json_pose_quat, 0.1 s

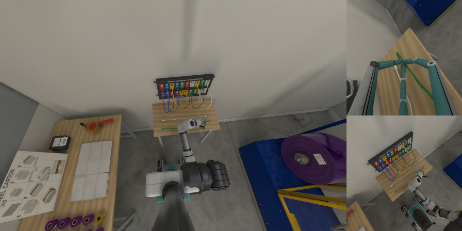R 473 -357 66, 29 -68 -67, -25 63 -74, 4, tips 0 -12 200, 7 0 196, -6 0 196. Base. Camera 44 -10 1136, 44 -4 -89, -9 -100 0
{"arm": {"position": [0.473, -0.357, 0.066], "rotation": [0.083, -0.175, 0.898, -0.396], "gripper": 0.004, "thumb": [0.000, -0.012, 0.200], "index": [0.007, 0.000, 0.196], "middle": [-0.006, 0.000, 0.196]}, "base": [0.000, 0.000, 0.000]}

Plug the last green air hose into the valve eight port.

{"arm": {"position": [0.470, -0.351, 0.109], "rotation": [0.157, -0.303, 0.845, -0.411], "gripper": 0.009, "thumb": [0.000, -0.009, 0.199], "index": [-0.011, -0.006, 0.188], "middle": [0.011, -0.006, 0.188]}}
